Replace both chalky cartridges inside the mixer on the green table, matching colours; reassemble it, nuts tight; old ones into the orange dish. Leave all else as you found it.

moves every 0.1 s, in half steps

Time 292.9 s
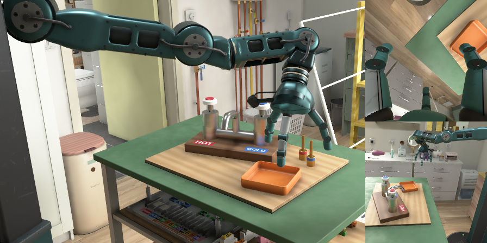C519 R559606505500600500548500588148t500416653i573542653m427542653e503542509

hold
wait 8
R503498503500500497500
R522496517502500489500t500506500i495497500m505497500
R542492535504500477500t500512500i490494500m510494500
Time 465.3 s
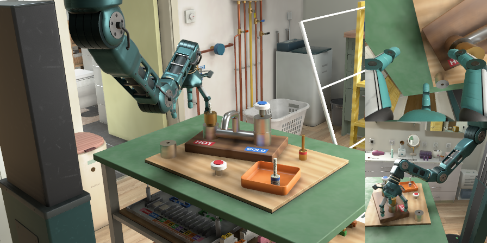C519 R500626651500600500502500400116t500431653i552530653m440534653e475591577

R481500485i507504499
R476500496i508505499
R476502513i508505499
R505500527i506503499
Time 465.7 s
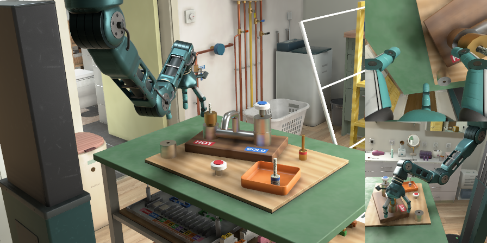C519 R495626651500600500502500400122t500431653i560534653m440534653e472593576

R543498528i501500500
R564500512
R565500491i498499500
R555500467
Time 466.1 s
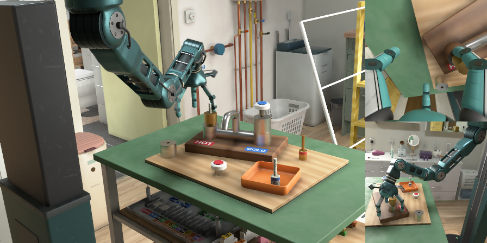C519 R504626654500600500502500400122t500431653i561535653m440534653e478588579

R539498449
R516500438
R499500441
R495500462
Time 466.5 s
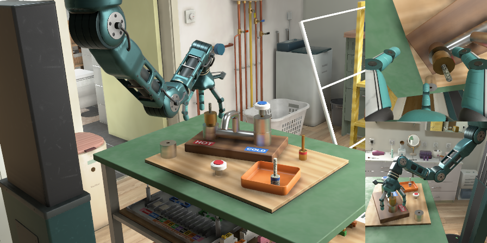C519 R511626641500600501502501400121t500431653i560534653m440534653e480594571

hold
hold
hold
R500500500
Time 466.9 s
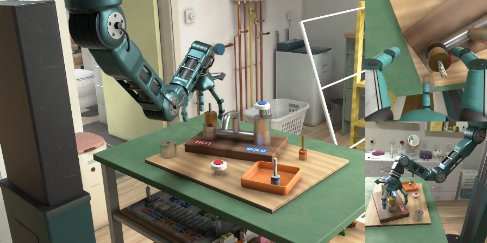C519 R511626640500600500502500400121t500431653i560534653m440534653e479595570

hold
Rt500504500i496498500m503498500
R501500499
R504500499t500504500i496498500m503498500
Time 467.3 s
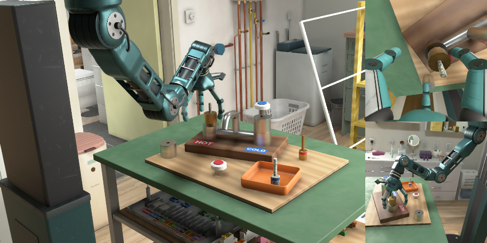C519 R511626640500600500502500400116t500434653i557533653m442533653e479595570

R507500499t500503500i496498500m503498500
R507500499i496498500m503498500
R506500497t500502500i496498500m503498500
R506500497500504500500t500503500i496497500m503498500
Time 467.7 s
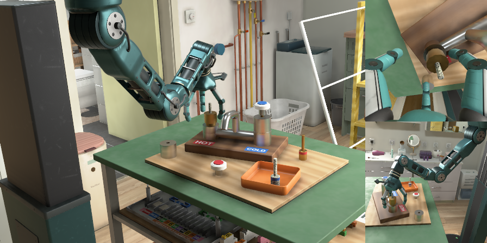C519 R512626639500600500502500400108t500437653i553530652m446531653e480594570

R506500497500506500500t500503500i496497500m504498500
R506500497500506500500t500503500i496497500m504498500
R506500497500506500500t500503500i496497500m504498500
R506500497500506500500t500503500i496497500m504498500
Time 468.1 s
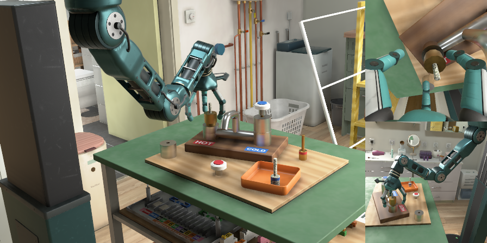C519 R513626639500600500497500400098t500440653i548528652m450529653e480594570

R506500497500506500500t500503500i496497500m504498500
R506500497500506500500t500504500i496497500m504498500
R506500497500506500500i496497500m504498500
R506500497500506500500t500504500i496497500m504498500
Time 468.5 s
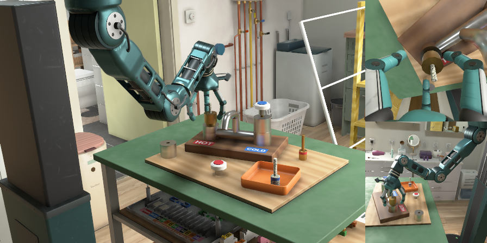C519 R514626638500600500493500400088t500445653i543525652m454526653e481595569

R506500497500506500500t500504500i496498500m504498500
R506498497500506500500t500504500i496498500m504498500
R506498497501506499500t500505500i496498500m504497500
R507500496501508499500t500505500i496498500m504497500
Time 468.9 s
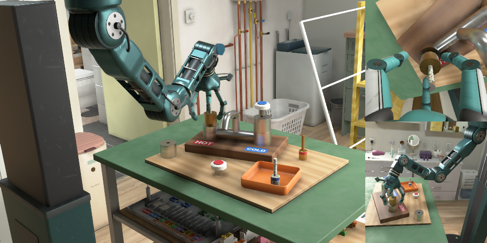C519 R515625637500600500488500401078t500450653i538522652m459524653e481595569

R506500494500508500500t500505500i496497500m504497500
R504500496500506500500t500505500i496497500m505497500
R506500497500506500500t500505500i496497500m505497500
R506500497500506500500t500505500i496497500m505497500
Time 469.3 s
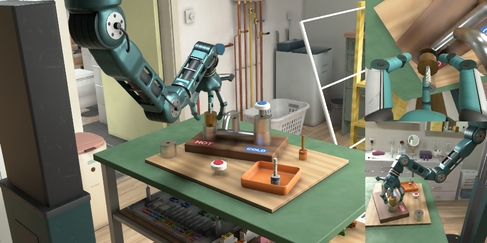C519 R517626637500600501483501401066t500456653i533519653m464521653e481595568

R504500496499506499500t500505500i496497500m505497500
R503500497499506499500t500506500i496497500m505497500
R500500500500506500500t500506500i496497500m505497500
R500500500500506500500t500506500i496497500m505497500
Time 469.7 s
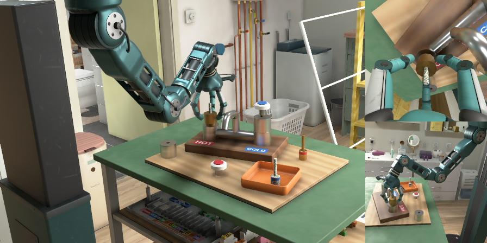C519 R517626636500600500479500402052t500464653i528516653m470517653e480595568

R500500500500506500500t500506500i496497500m505497500
R500500500500506500500t500506500i496497500m505497500
R500500500500506500500t500506500i495497500m505497500
Rt500506500i500500499m501500500
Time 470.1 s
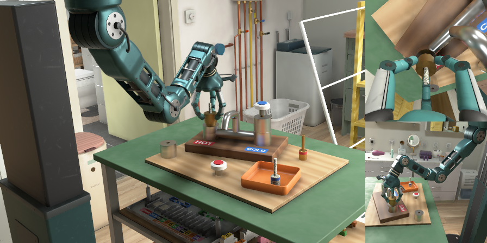C519 R517625636500600500474500403042t500471653i525514653m474515653e480596568

Rt500503499i496498498m505497498
Rt500507497i489494496m512493495
Rt500512495i483490493m518490492
Rt500513495i482490492m519489492
Ri482490492
hold
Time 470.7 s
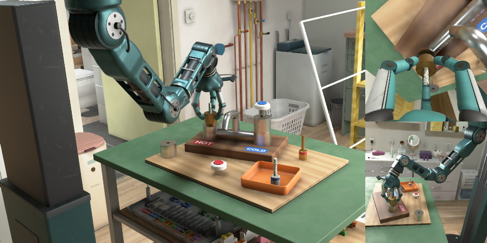C519 R517626636500600500474500403039t500473652i524514652m475514653e480596568

R500498500500492500500
R500496500500476500500i482490492
R500494500500464500500
R500494500500462500500
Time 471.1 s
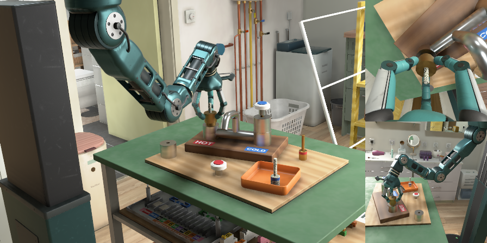C519 R517625636501600500492500400039t500473652i524514652m475514653e481595569

R500494500500462500500
R500494500500460500500
R500494500501460501500
R500494500501462501500
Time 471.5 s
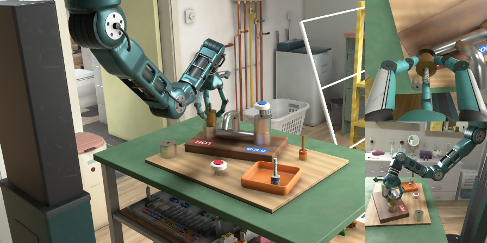C519 R517624636500600501521501402039t500473652i524514652m475514653e484593569

R500494500500470500500
R500496500499484501500
Ri482491492m519490491
Ri482491492m519491491
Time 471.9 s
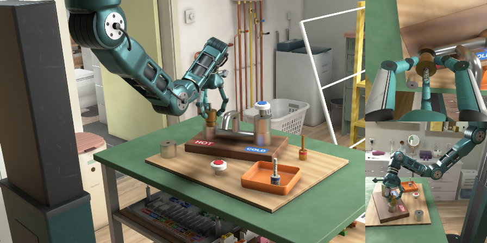C519 R517624636500600500531500405039t500473652i524514652m475514653e486591570

Ri482491492m519491491
R500490497i482491492m519491492
R500476497i482491492m519491492
R500456500i482491492m519491492
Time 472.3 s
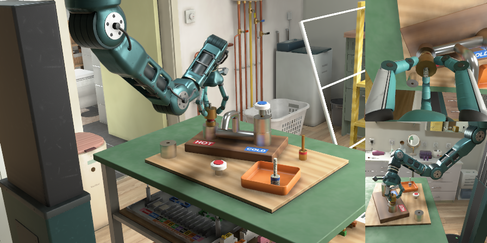C519 R517620636500600500531500405039t500473652i524514652m476514653e487590571

R500438500i482491492m519491492
R500422500i482491492m519491492
R500408500i482491492m519491492
R494410489500502500500i482491492m519491492
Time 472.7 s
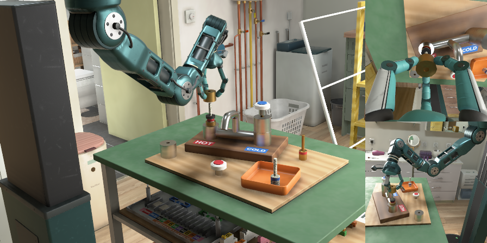C519 R517603636500600500531501405039t500473652i524514652m476514653e490585575

R484426470i482491492m519491492
R475470451499504499500i482491492m519491492
R468526438499506499500i482491492m519491492
R465568433499506501500i482491492m519491492
